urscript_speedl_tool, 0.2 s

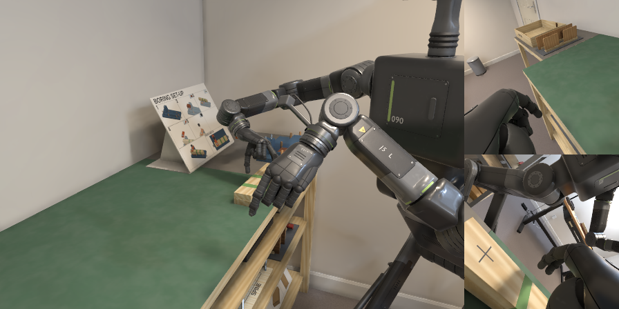R 89 432 1122, 2 91 -42, 88 -21 -42, 71, tips 15 3 125, 24 89 125, 6 89 125, -10 40 66, -22 39 60. L 62 324 655, -37 91 17, 56 7 83, 44, tips 14 -6 125, 15 -87 125, 6 -44 74, -10 -40 66, -21 -39 59. Base. Camera 498, 0 32 95, 100 0 0

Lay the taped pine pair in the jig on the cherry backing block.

speedl(in_tool([0.028, -0.017, 0.092, 0.00, 0.00, 0.00]), a=5) # right
rq_move(95) # right
set_thumb([0.000, 0.046, 0.000]) # right
set_index([0.000, -0.022, 0.000]) # right
set_middle([0.000, -0.032, -0.005]) # right
set_ring([0.000, 0.005, -0.010]) # right
set_little([0.000, 0.001, -0.008]) # right
speedl(in_tool([0.000, 0.000, 0.000, 0.00, 0.00, 0.00]), a=5) # left
rq_move(137) # left
set_thumb([0.000, 0.000, 0.000]) # left
set_index([0.000, 0.000, 0.000]) # left
set_middle([0.000, 0.000, 0.000]) # left
set_ring([0.000, 0.000, 0.000]) # left
set_little([0.000, 0.000, 0.000]) # left
set_base([0.000, 0.000, 0.00])
